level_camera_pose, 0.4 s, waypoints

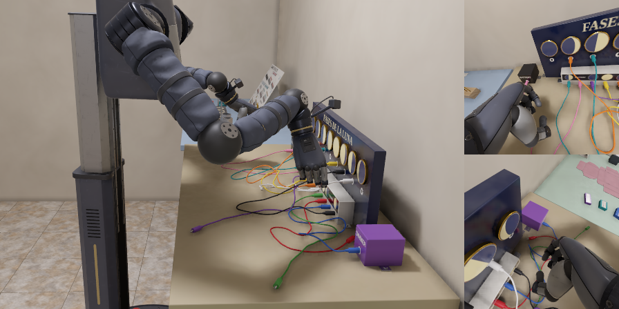R 246 429 1167, 26 91 33, 13 31 -94, 12, tips 17 28 106, 17 67 108, 6 43 74, -10 40 66, -22 39 59. L 84 420 1633, 20 94 -27, -81 0 -59, 10, tips 17 -29 106, 18 -65 108, 6 -44 74, -10 -40 66, -22 -39 59. Base. Camera 558, 1 30 96, 100 -2 0
R561607542526591533513531406012t500500500i500500500m500500500r500500500l500500500 L521605658520594473419500441010t500500500i500500500m500500500r500500500l500500500 B500500500

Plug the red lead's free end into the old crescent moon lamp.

R564620522528593525524518405012t499500500i500501500l501500500 Li500499501
